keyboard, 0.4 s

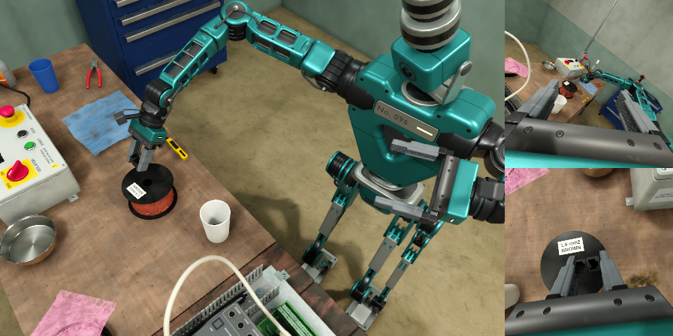R -314 829 701, -38 83 -40, -72 0 69, 36. L 234 514 412, -91 7 40, 35 -38 85, 94. Camera 964, 0 77 64, 100 0 0

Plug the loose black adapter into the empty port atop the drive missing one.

R> d61 r27 s10 k8 e5 j6 x36
